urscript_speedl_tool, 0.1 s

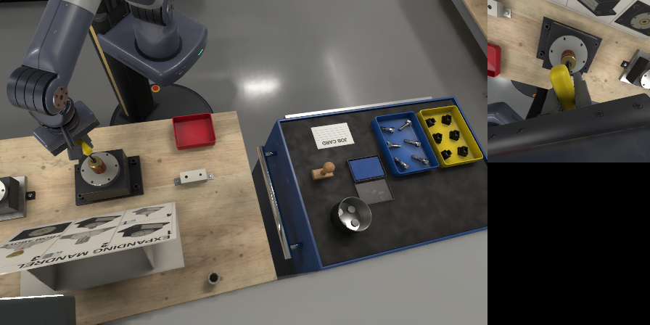R -286 696 304, -1 100 0, -67 -1 -74, 17. Base. Camera 936, 13 92 38, 99 -14 0

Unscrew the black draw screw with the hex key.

speedl(in_tool([0.000, 0.000, 0.000, -0.03, -0.01, -2.05]), a=5)
rq_move(254)
set_base([0.000, 0.000, 0.00])
